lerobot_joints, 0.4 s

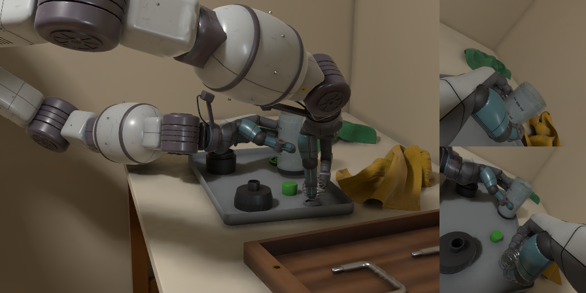R joints -40 123 48 74 142 -43 -60, 834 -464 48, 0 0 -100, 66 76 0, 39, tips 21 27 153, 30 87 155, 5 85 154. L joints 82 -2 -68 79 -29 -69 156, 886 -287 80, 74 -63 -24, -64 -76 0, 63, tips 21 -16 153, 30 -99 154, 6 -100 154. Torso joints 362. Camera 136 -1519 498, 41 87 -29, 91 -42 0
{"right_j1.pos": -39.7, "right_j2.pos": 122.7, "right_j3.pos": 48.0, "right_j4.pos": 73.9, "right_j5.pos": 142.3, "right_j6.pos": -42.8, "right_j7.pos": -60.1, "right_grip.pos": 33, "right_thumb_x.pos": 21.0, "right_thumb_y.pos": 26.9, "right_thumb_z.pos": 153.1, "right_index_x.pos": 29.9, "right_index_y.pos": 87.1, "right_index_z.pos": 154.8, "right_middle_x.pos": 5.2, "right_middle_y.pos": 85.3, "right_middle_z.pos": 154.1, "left_j1.pos": 81.6, "left_j2.pos": -1.5, "left_j3.pos": -67.9, "left_j4.pos": 79.2, "left_j5.pos": -28.6, "left_j6.pos": -69.0, "left_j7.pos": 156.1, "left_grip.pos": 53, "left_thumb_x.pos": 21.4, "left_thumb_y.pos": -16.2, "left_thumb_z.pos": 153.0, "left_index_x.pos": 30.1, "left_index_y.pos": -98.7, "left_index_z.pos": 154.4, "left_middle_x.pos": 5.8, "left_middle_y.pos": -100.2, "left_middle_z.pos": 154.1, "t1.pos": 361.5}

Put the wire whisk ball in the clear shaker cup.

{"right_j1.pos": -32.1, "right_j2.pos": 122.5, "right_j3.pos": 44.4, "right_j4.pos": 75.3, "right_j5.pos": 144.0, "right_j6.pos": -46.1, "right_j7.pos": -43.5, "right_grip.pos": 20, "right_thumb_x.pos": 25.0, "right_thumb_y.pos": 60.0, "right_thumb_z.pos": 144.0, "right_index_x.pos": 29.3, "right_index_y.pos": 64.4, "right_index_z.pos": 147.9, "right_middle_x.pos": 5.8, "right_middle_y.pos": 74.9, "right_middle_z.pos": 150.9, "left_j1.pos": 84.3, "left_j2.pos": 2.7, "left_j3.pos": -68.1, "left_j4.pos": 89.4, "left_j5.pos": -13.5, "left_j6.pos": -70.9, "left_j7.pos": 142.0, "left_grip.pos": 41, "left_thumb_x.pos": 23.9, "left_thumb_y.pos": -51.5, "left_thumb_z.pos": 145.8, "left_index_x.pos": 29.9, "left_index_y.pos": -75.6, "left_index_z.pos": 150.4, "left_middle_x.pos": 5.9, "left_middle_y.pos": -86.8, "left_middle_z.pos": 151.3, "t1.pos": 361.3}
